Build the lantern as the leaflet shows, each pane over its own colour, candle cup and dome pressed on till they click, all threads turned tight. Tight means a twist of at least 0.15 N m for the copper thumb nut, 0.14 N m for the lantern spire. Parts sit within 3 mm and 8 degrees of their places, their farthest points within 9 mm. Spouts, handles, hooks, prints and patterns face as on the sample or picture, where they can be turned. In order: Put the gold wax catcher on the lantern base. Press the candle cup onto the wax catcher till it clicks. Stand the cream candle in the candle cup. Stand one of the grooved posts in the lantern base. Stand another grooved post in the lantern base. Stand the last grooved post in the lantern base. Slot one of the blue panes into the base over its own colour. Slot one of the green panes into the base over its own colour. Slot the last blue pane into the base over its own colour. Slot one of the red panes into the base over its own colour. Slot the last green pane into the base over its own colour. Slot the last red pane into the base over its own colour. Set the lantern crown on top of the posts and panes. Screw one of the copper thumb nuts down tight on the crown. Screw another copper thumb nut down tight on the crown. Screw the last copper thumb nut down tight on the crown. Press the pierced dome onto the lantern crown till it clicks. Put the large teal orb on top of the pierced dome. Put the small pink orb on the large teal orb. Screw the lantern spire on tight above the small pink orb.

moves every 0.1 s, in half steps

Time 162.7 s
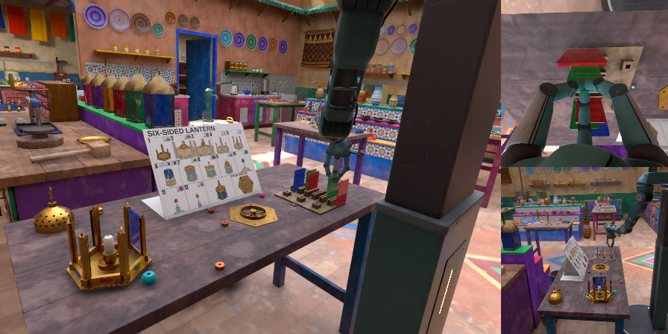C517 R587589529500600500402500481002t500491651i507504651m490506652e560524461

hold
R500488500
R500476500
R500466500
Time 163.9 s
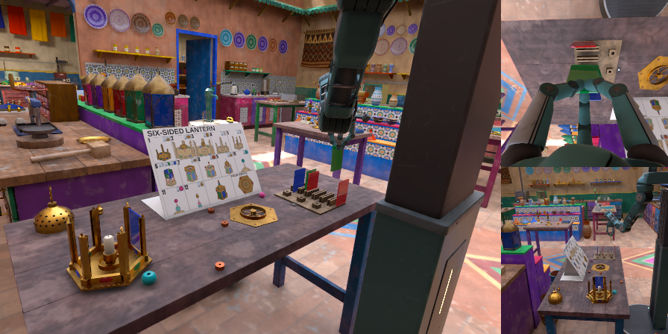C517 R587555529500600500402500481002t500492651i507504651m490506652e561522464

R500464500
R500484500
hold
R500500500
hold
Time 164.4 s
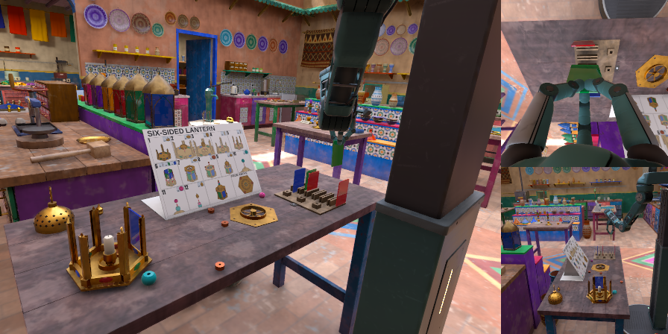C517 R587551529500600500402500481002t500492651i507504651m490506652e561521466

B501500500
B510500500
B525500500
B539500495
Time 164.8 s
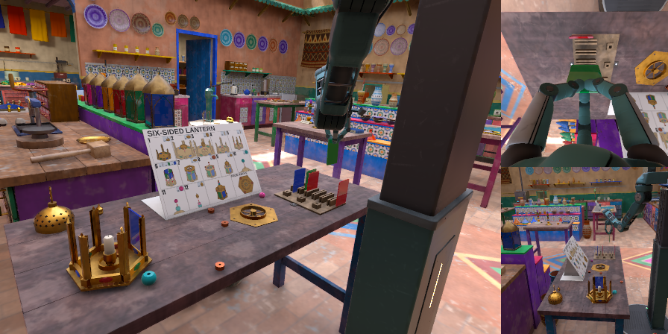C517 R581551533499600501402499480002t500492651i507504651m490506652e557521469

B544499490
B540499490
B527499492
hold
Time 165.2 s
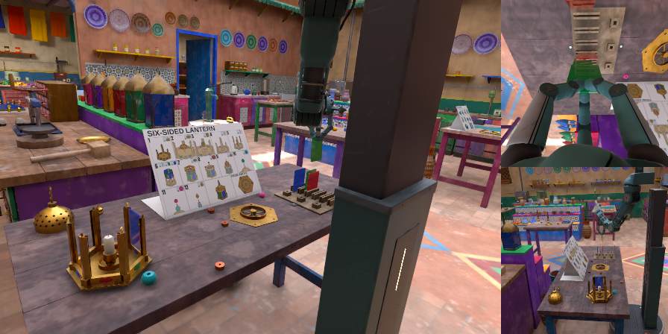C517 R570552547501600499402500481002t500492651i507504651m490506652e546521481

hold
hold
hold
hold
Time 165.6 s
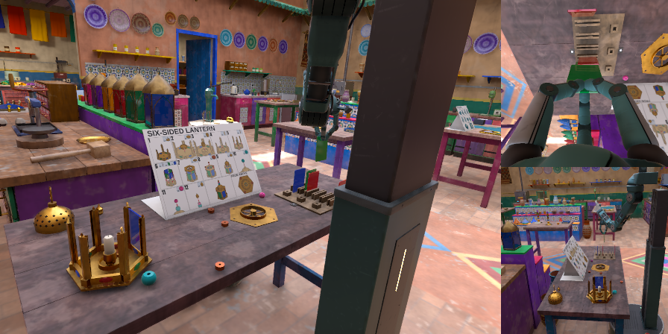C517 R574551543499600500402500482002t500492651i507504651m490506652e547521481

hold
hold
hold
hold
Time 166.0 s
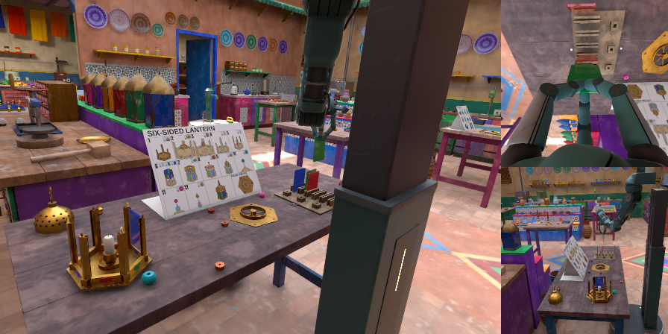C517 R573552544500600500402500481002t500492651i507504651m490506652e547521481

hold
R488498508503502500500 B500500500
R475494520504506502500
R456486535510512502500
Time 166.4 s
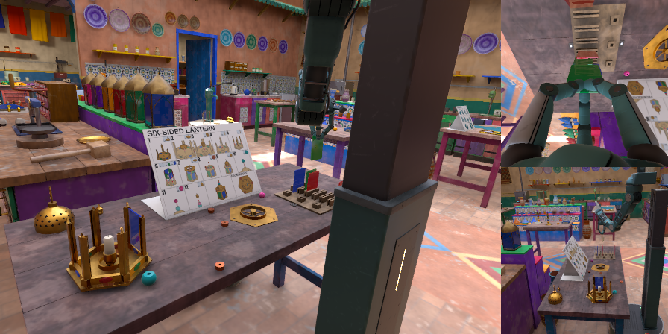C517 R570551547499600502401499484002t500492651i507504651m490506652e546520482

R438478545514518503500
R425474555517522504500
R419472560518524505500
R415472561518524505500
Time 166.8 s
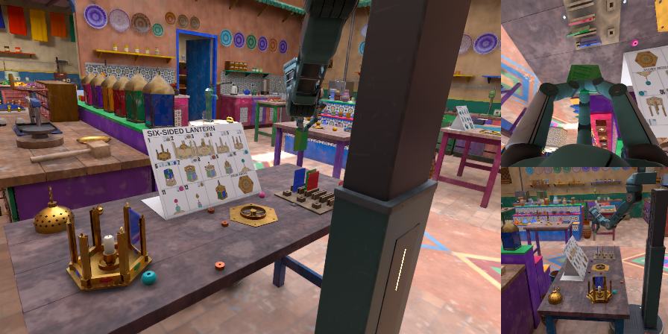C517 R554545559498599515400498500002t500492651i507504651m490506652e539515489

R412474558518524505500
R410474555520524504500
R409474548520524507500
R406476542519522512500
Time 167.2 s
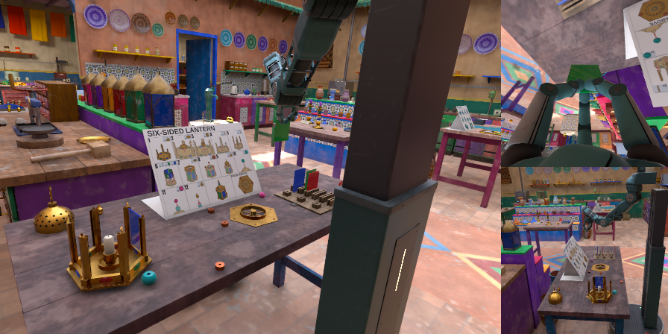C517 R534540571498596529402492517002t500492651i507504651m490506652e530507495

R405478535519522518500
R404480528519520521500
R401480525520518525500
R400482518520518528500
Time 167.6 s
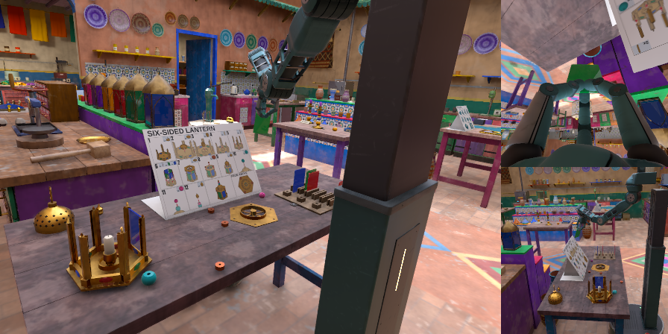C517 R513536577488589543408474529002t500492651i507504651m490506652e521502498

R397484512520518528500
R396484505519518526500
R395484501519518526500
R394486496520518528500
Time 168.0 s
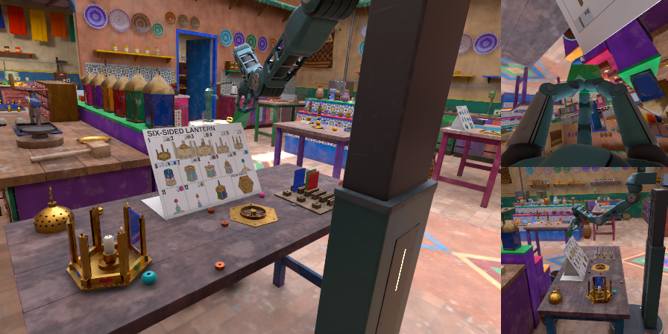C517 R491532579479579557419453535002t500492651i507504651m490506652e513501496

R396490492517518528500
R397490485504518526500
R398488480490516525500
R397488473483514523500
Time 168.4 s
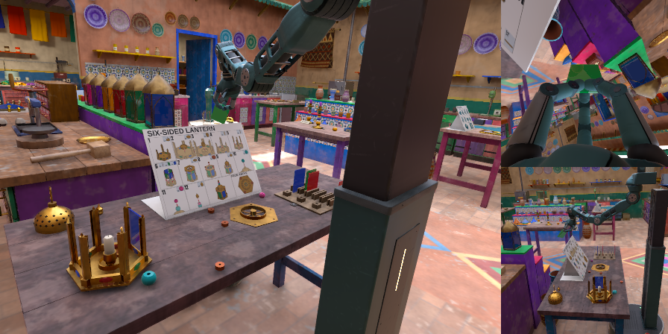C517 R468530575472574561435439545002t500492651i507504651m490506652e505499494

R398490468481514523500
R400492461481514523500
R401492457482514522500
R405494452482512522500
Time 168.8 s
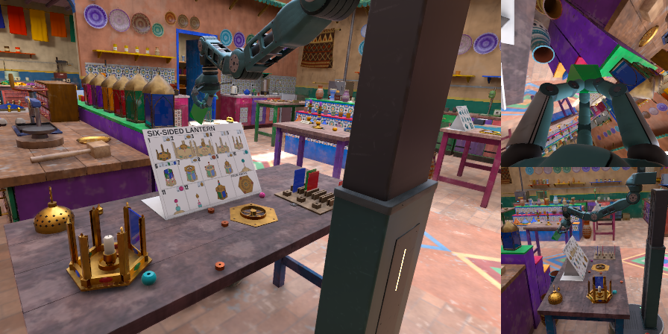C517 R446528567467577554450437560002t500492651i507504651m490506652e495489494

R408494449482512522500
R411496443482514522500
R412496439481516520500
R417498432478516517500
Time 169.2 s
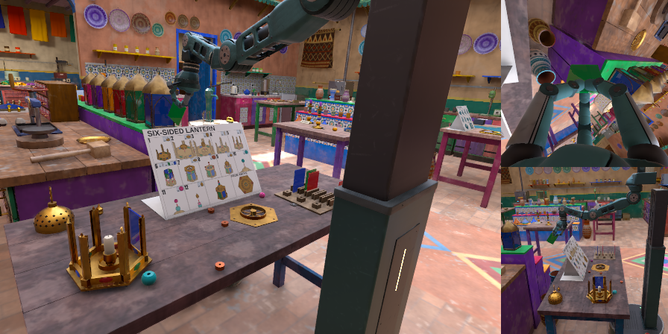C517 R427528554461579547467440573002t500492651i507504651m490506652e488484491

R420498427477516513500
R424500423475516512500
R429500422477516510500
R433502418477516510500
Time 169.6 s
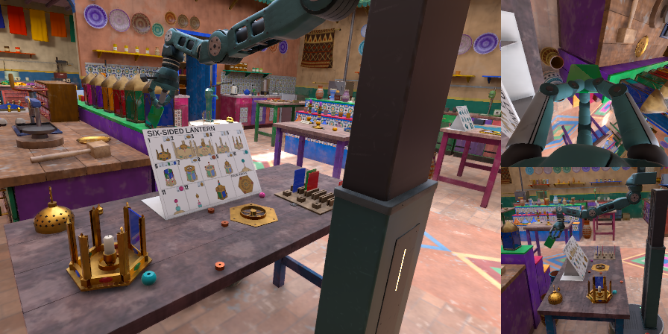C517 R411528537460583538481452585002t500492651i507504651m490506652e480479487

R436504415475516512500
R440504411475516512500
R445506407476516509500
R449506406477518505500
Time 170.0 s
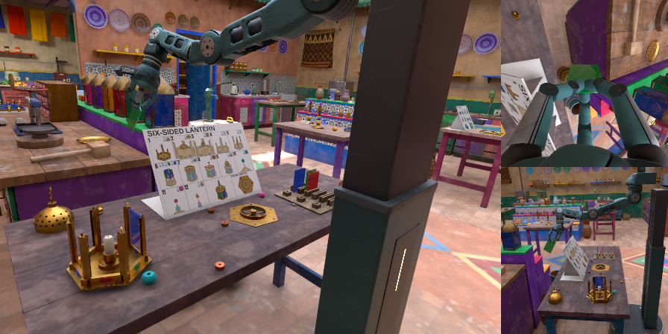C517 R398529518458586528496467594002t500492651i507504651m490506652e475480480

R455508403476520500500
R461510400478520496500
R467510398479520492500
R474510397479522489500
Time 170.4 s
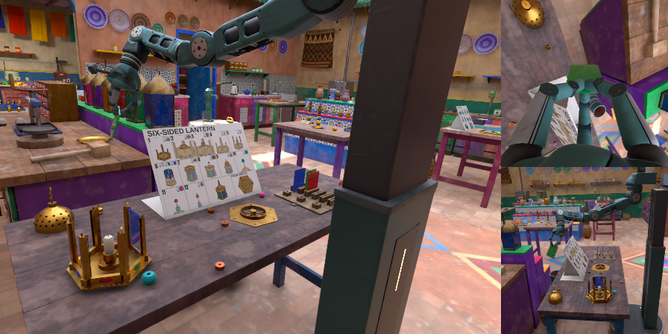C517 R391531496466592520509482598002t500492651i507504651m490506652e470482471

R478510396479522489500
R482512394478522490500
R488514395478522490500
R494516395479522489500
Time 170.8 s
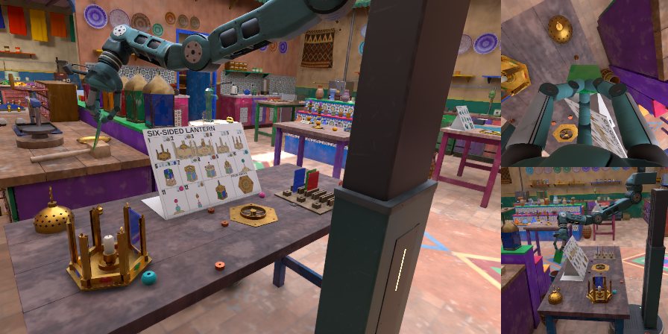C517 R387534473476597510525496597002t500492651i507504651m490506652e467485461

R499518395479522489500
R506518394484522488500
R513518396491524487500
R520520395494524487500
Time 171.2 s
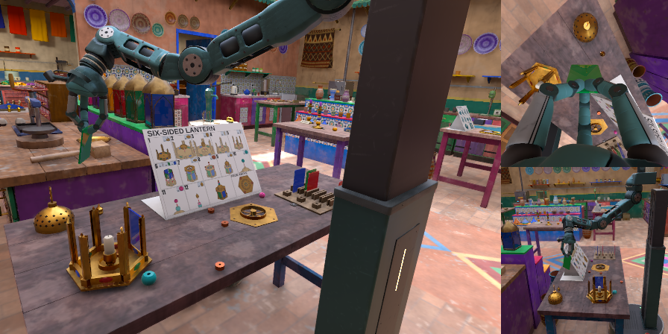C517 R389538451486599504541502591002t500492651i507504651m490506652e467493450

R527522397495524488500
R532524398496524487500
R534522401495524486500
R536522403494524487500
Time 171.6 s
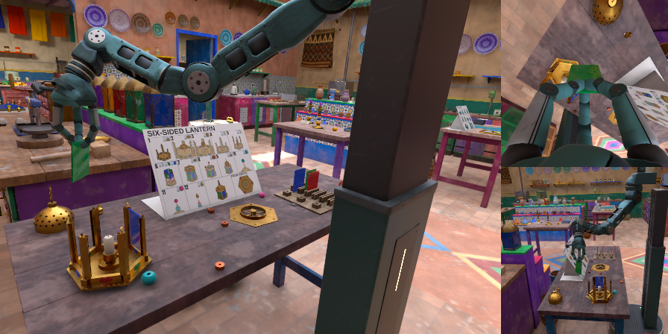C517 R396543429496600502557501582002t500492651i507504651m490506652e471503438

R536524403495524488500
R532528414496522487500
R526528430496520490500
R515530460497514494500
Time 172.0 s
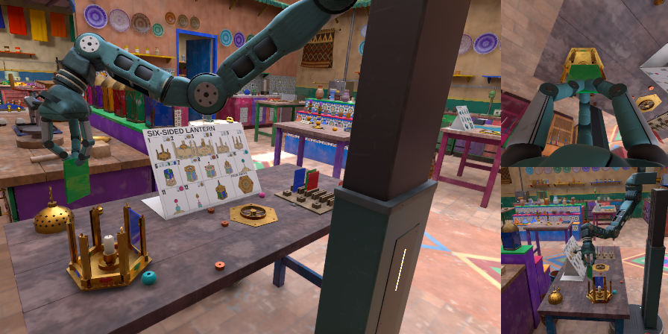C517 R403549412504600499569498573002t500492651i507504651m490506652e475509429

R506530486499508499500
R500518500
hold
R499498501500500500500
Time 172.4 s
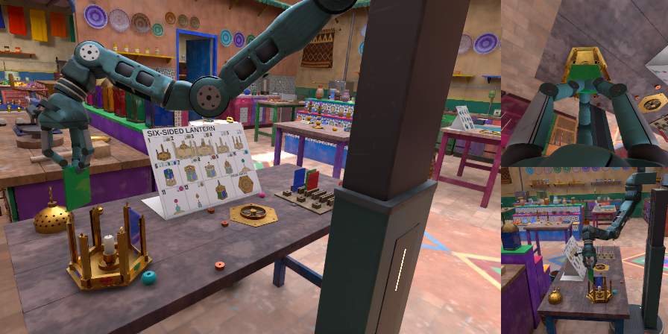C517 R403552411504600499570498571002t500492651i507504651m490506652e477510428

hold
R500500500
R500510500
R499518501500500497500
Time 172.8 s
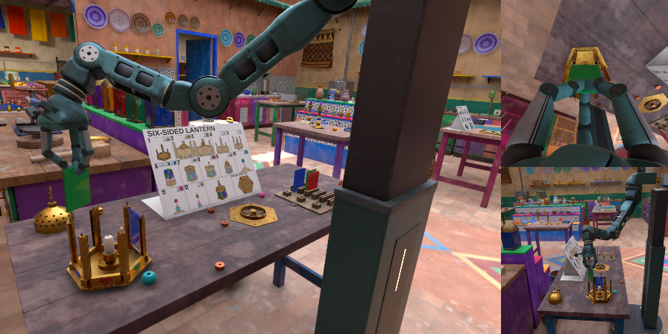C517 R403554411505600499570498571002t500492651i507504651m490506652e477510428

R500522503
R499520501500498497500
R500518500
R500514500
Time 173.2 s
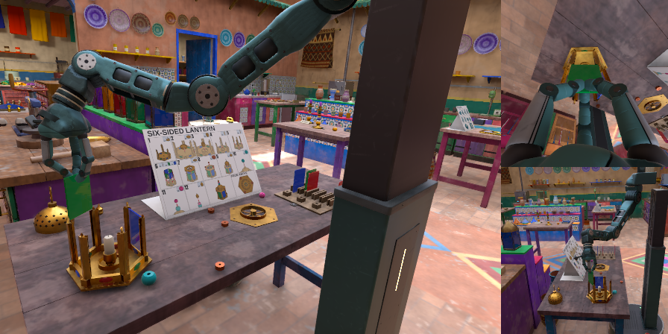C517 R403558411507600499570496572002t500492651i507504651m490506652e476510428

R500514500
R500512500
hold
hold
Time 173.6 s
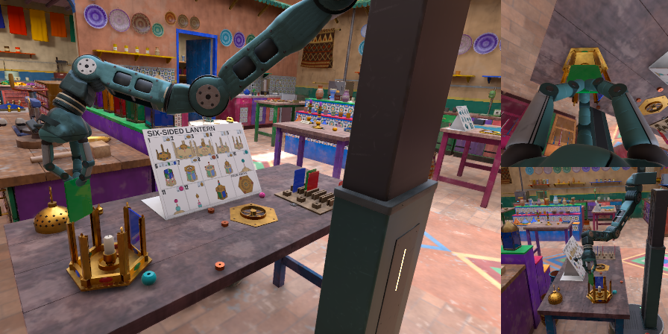C517 R403560411507600499570496572001t500492651i507504651m490506652e476510428

R500500500
hold
R500502500
R501510501
R501520501
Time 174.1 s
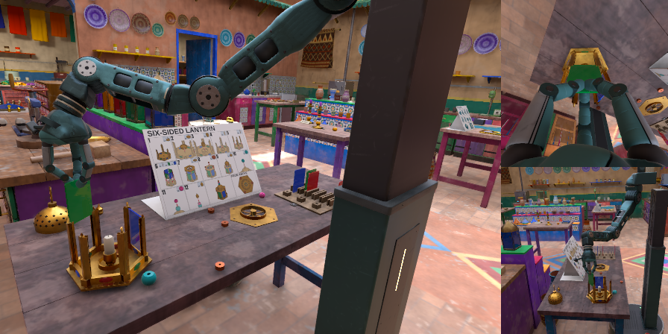C517 R403561412507600499570496572001t500492651i507504651m490506652e477510428

R500536500
R500550500
R500556500
R500556500
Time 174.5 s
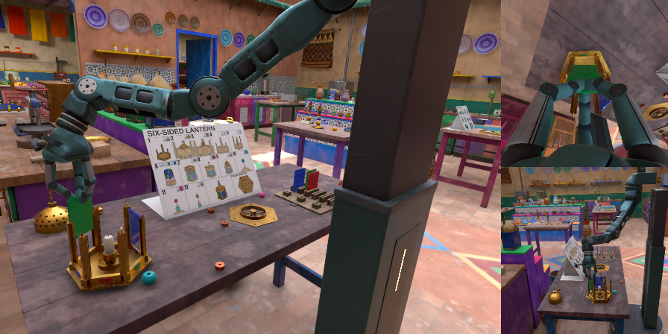C517 R403572412507600499570496572001t500492651i507504651m490506652e477510428

R500554500
R500550500
R500540500
R500528500
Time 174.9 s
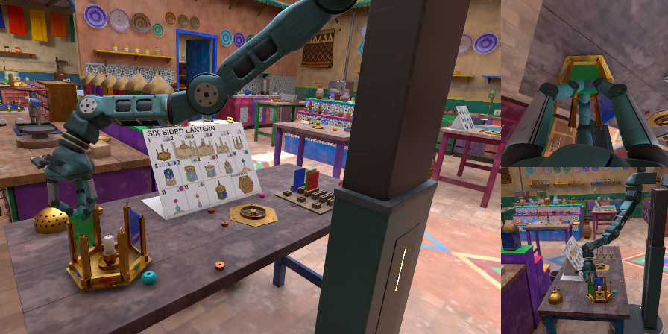C517 R403582411507600499570496572001t500492651i507504651m490506653e476509428

R500518500
R500512500
R500506500
hold
hold
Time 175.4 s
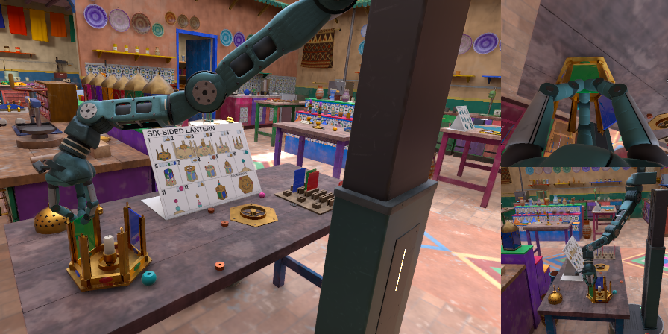C517 R403584411507600499570496572001t500492651i507504651m490506653e475508428

Rt500508495i488493492m516491490
Rt500501498i496497496m508496495
Rt500494501i505503500m498501499
Rt500491502i508505502m495503500
Rt500491502i508505502m495503500
Rt500495501i506504502m496502500
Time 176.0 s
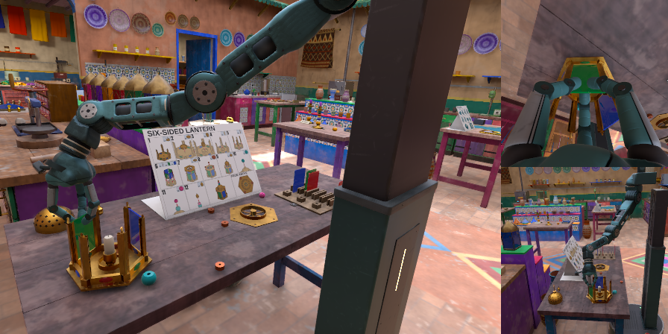C517 R403584411507600499570496572012t500485652i512507652m487507652e475508428

Rt500499500i502501500
hold
R500492500
R500480500
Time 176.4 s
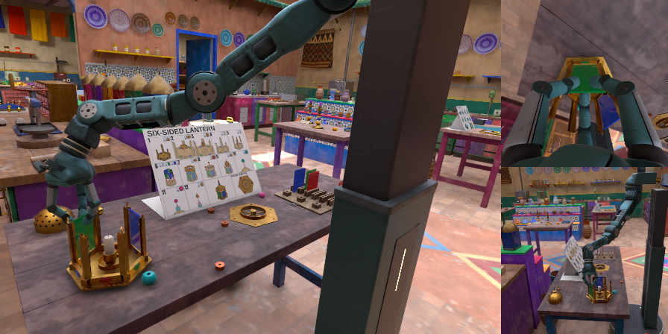C517 R403583411507600499570496572019t500482652i515509652m484509652e475508428

R501462501500502500500m501500500
R501442501500504500500
R518438516500510500500
R548454543501518499500
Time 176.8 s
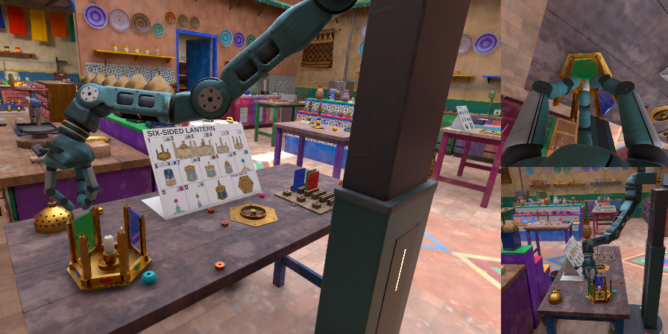C517 R404573413506600499572497569018t500482652i515509652m485509652e479512428

R572472564501522499500
R583480573503524500500
R584484575503524500500
R583486576501524499500
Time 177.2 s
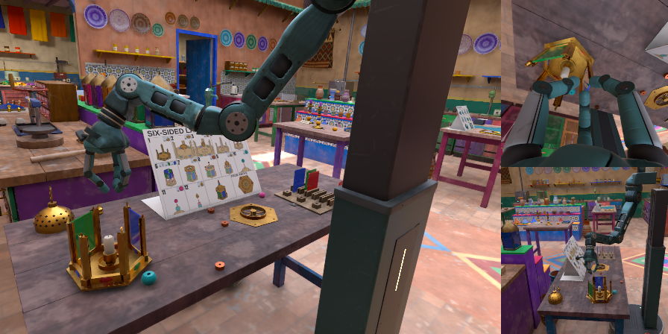C517 R420568427505600499583496556018t500482652i515509652m485509652e495525433

R583486576501524499500
R583486576501524499500
R583488576501526499500
R583490576501526499500
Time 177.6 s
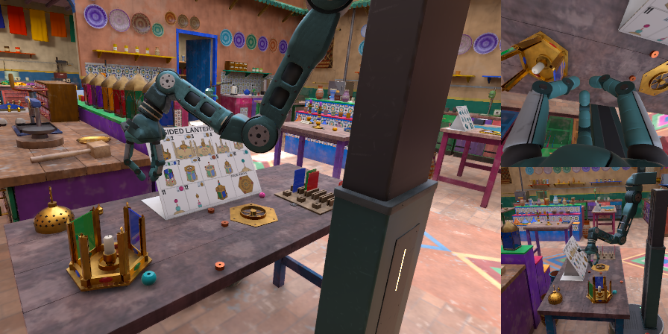C517 R437564443504600499592497540018t500482652i515509652m485509652e510532437

R584490575501524499500
R583492576503524500500
R583494576503524500500
R583494576501524499500
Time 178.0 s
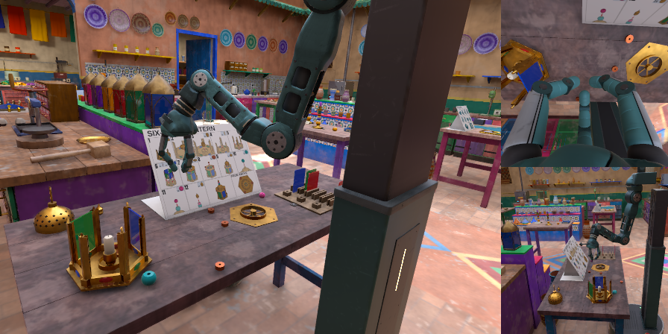C517 R455562459503600499597497523018t500482652i515509652m485509652e523535439

R583494576501524499500
R583496576503524497500
R581498575501524499500
R581498575503524500500
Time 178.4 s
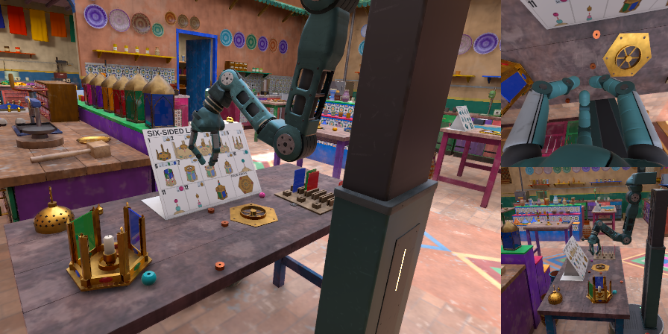C517 R473561475503600498600497505018t500482652i515509652m485509652e531537439

R583500576503524500500
R583500576501524499500
R583502576501524499500
R583502576501524499500
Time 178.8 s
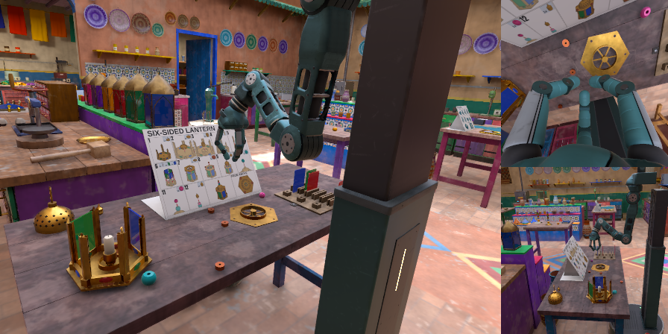C517 R490561491502600499599498487018t500482652i515509652m485509652e534537440

R583504576503524500500
R583506576503524500500
R581506575501524499500
R581506577501524499500
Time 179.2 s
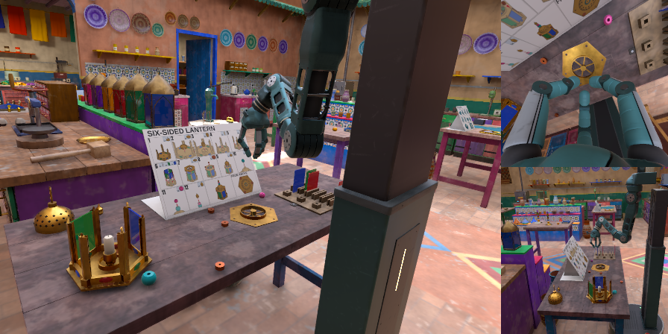C517 R506562505501600499596499472018t500482652i515509652m485509652e536536445

R581508577501524499500
R583510576501524499500
R581510575501524499500
R581512575503524500500
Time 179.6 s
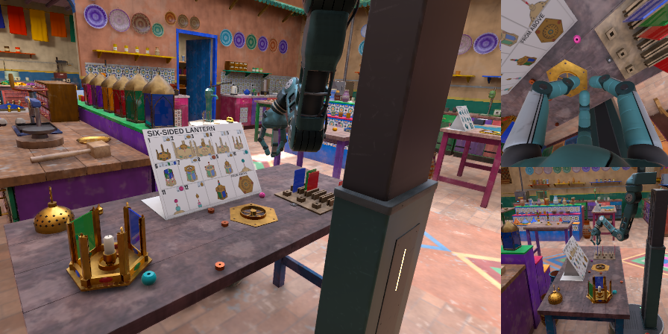C517 R525564523501600499588498453018t500482652i515509652m485509652e540534455

R581514575503524500500
R581514575501524499500
R581514575501524499500
R580516573503524500500
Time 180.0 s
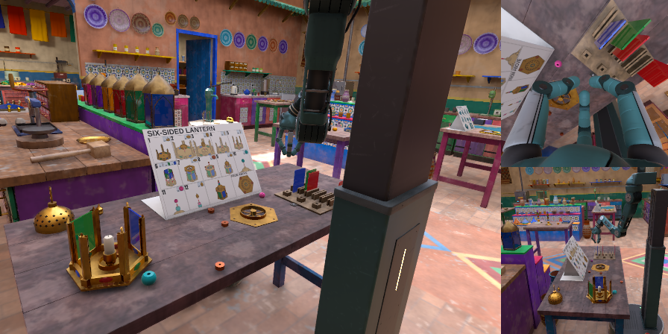C517 R543567539501600499579499438018t500482652i515509652m485509652e546530466

R575520567501524501500
R562528557501524501500
R543534539501518499500
R518534516
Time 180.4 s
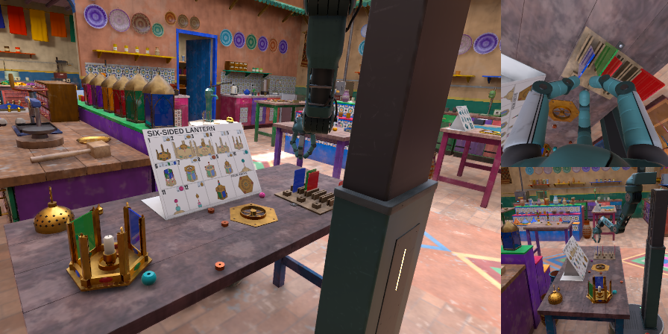C517 R557573551500600499567500426018t500482652i515509652m485509652e551524475

R503524503501502499500
hold
hold
hold
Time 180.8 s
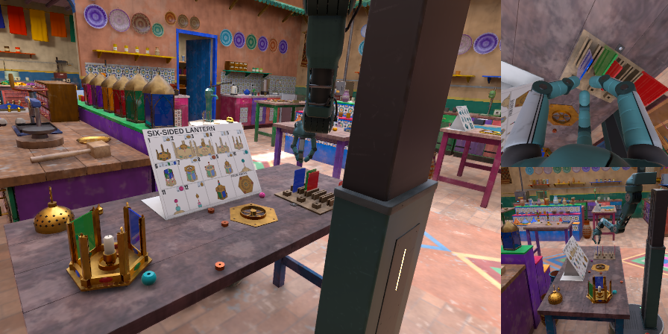C517 R557576551500600500567500426018t500482652i515509652m485509652e551524475

hold
R499512501
R499524501500502500500
R499530501
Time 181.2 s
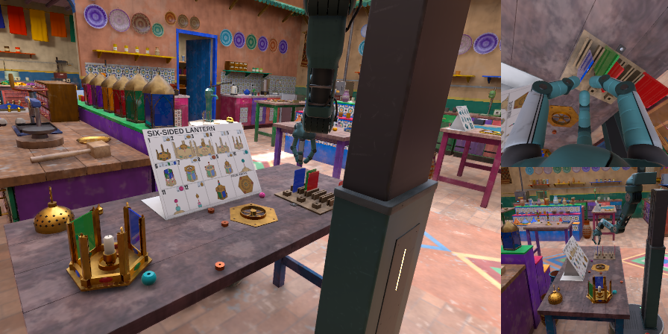C517 R557579551500600500566500425018t500482652i515509652m485509652e551524475

R500532500
R500532500
R500530500
R500526500
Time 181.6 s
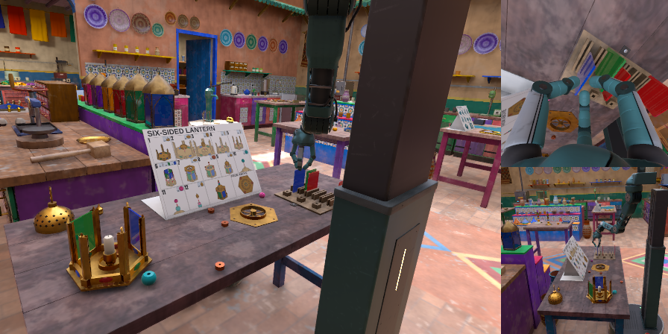C517 R557586551500600499566499425018t500482652i515509652m485509652e551524475

R500522500
R500512500
hold
hold
Rt500505500i496498500m503498500
